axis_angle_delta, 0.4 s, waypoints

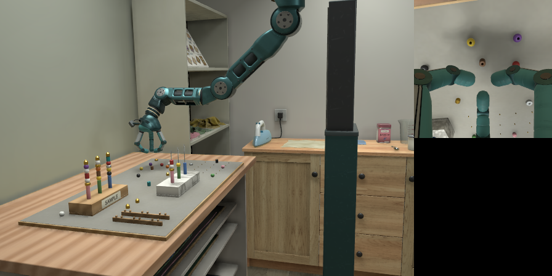R 632 55 85, 0 0 -100, -60 -80 0, 25, tips 0 -21 136, 18 10 136, -18 10 137. Base. Camera -104 1545 405, 31 -94 -16, -95 -31 -3

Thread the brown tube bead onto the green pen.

position: 0.0 0.1 -5.7; gripper: 2.5; index: 0.0 0.0 0.0; middle: 0.0 -0.1 0.0
base: 0.0 0.0 0.0
